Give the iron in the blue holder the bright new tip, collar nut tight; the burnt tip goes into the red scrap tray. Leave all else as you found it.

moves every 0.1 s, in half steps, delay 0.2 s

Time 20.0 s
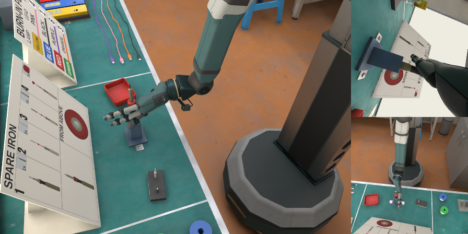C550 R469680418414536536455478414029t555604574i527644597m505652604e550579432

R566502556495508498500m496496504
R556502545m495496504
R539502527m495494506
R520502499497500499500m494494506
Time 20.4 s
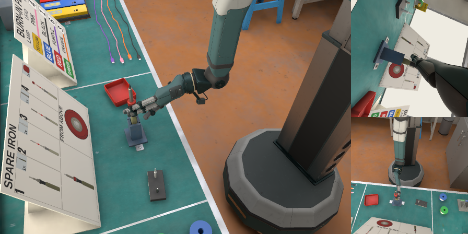C550 R482680427415535539452479415032t555604574i527644597m509659595e548575434

R505500466498494501500m494493506
R497500461500492500500m495494505
R498500479499496498500m499500498
R500500496m502504496
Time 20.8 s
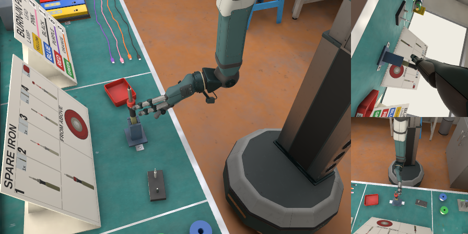C550 R488680425414535537454478414029t555604574i527644597m503651605e549575433

Rm503504497
Rm502502498
Rm501501499
R495500498
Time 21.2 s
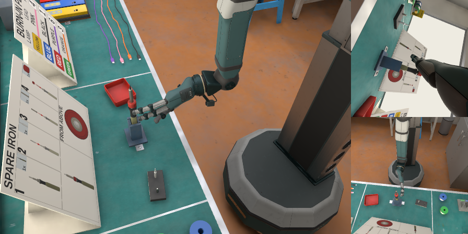C550 R487680423414536535455478413029t555604574i527644597m503653603e549575431

R465498494
R433498486
R424498472500498500500
R431498464
